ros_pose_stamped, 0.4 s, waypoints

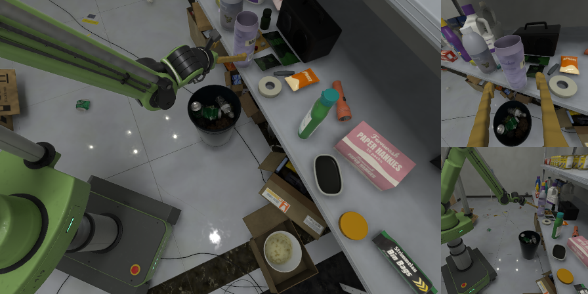R 405 754 144, 21 84 -50, 97 -25 -1, 96. Camera 586 178 739, -13 35 -93, 94 35 0
pose: {position: {x: 0.4047, y: 0.7538, z: 0.1442}, orientation: {x: -0.685, y: -0.530, z: -0.392, w: 0.310}}
gripper: {position: 0.0960}

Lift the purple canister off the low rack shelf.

pose: {position: {x: 0.4290, y: 0.8475, z: 0.0984}, orientation: {x: -0.685, y: -0.530, z: -0.392, w: 0.310}}
